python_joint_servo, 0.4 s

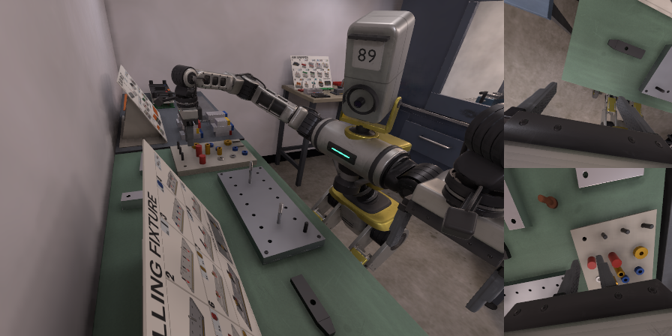R joints 123 43 -110 70 -68 101 -149, 508 -306 96, 0 1 -100, -9 -100 -1, 30. L joints 162 69 -130 99 -63 115 -152, 336 391 154, 0 0 -100, 0 -100 0, 110. Torso joints 239. Base. Camera 702 474 449, -43 -75 -50, -88 47 6
right.servo_j([2.148, 0.750, -1.914, 1.230, -1.195, 1.768, -2.602])
right.gripper.move(0.030)
left.servo_j([2.823, 1.203, -2.260, 1.728, -1.098, 2.008, -2.659])
left.gripper.move(0.110)
torso.move(0.239)
base.move(0.000, 0.000, 0.000)

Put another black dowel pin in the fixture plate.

right.servo_j([2.081, 0.780, -1.927, 1.113, -1.256, 1.738, -2.751])
